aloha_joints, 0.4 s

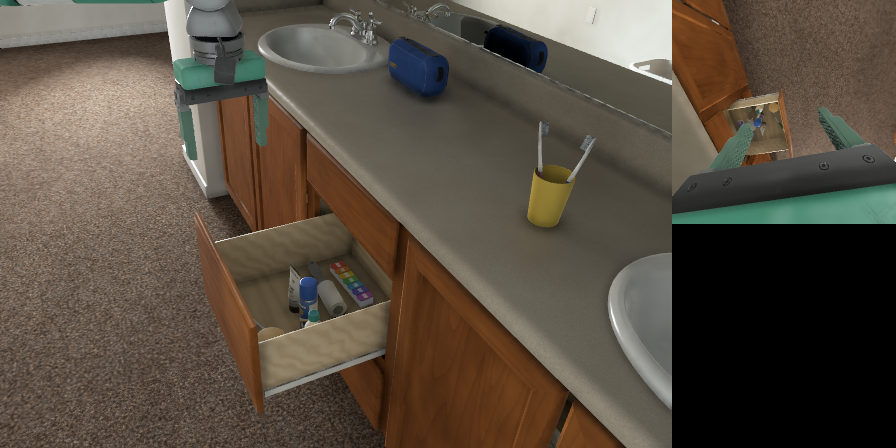R joints 43 97 -87 104 97 -91 60, 480 74 725, 1 0 -100, 3 -100 1, 92. Torso joints 273. Base. Camera 1194 -116 1085, -73 38 -56, 45 90 2
[0.745, 1.697, -1.514, 1.822, 1.700, -1.596, 1.049, 0.84, 0.273, 0.000, 0.000, 0.000]

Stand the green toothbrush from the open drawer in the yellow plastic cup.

[0.763, 1.598, -1.642, 2.072, 1.560, -1.497, 1.196, 0.77, 0.273, 0.000, 0.000, 0.000]
